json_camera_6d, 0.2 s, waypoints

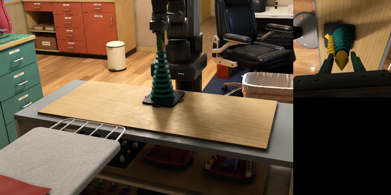R 64 -225 1558, 5 92 39, -26 38 -89, 43. Base. Camera 662, -5 -92 -38
{"arm": {"position": [0.064, -0.225, 1.558], "rotation": [0.965, 0.058, -0.255, -0.257, 0.383, -0.887], "gripper": 0.043}, "base": [0.000, 0.000, 0.000]}

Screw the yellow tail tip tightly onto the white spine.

{"arm": {"position": [0.063, -0.225, 1.559], "rotation": [0.978, -0.120, 0.171, 0.204, 0.368, -0.907], "gripper": 0.043}, "base": [0.000, 0.000, 0.000]}
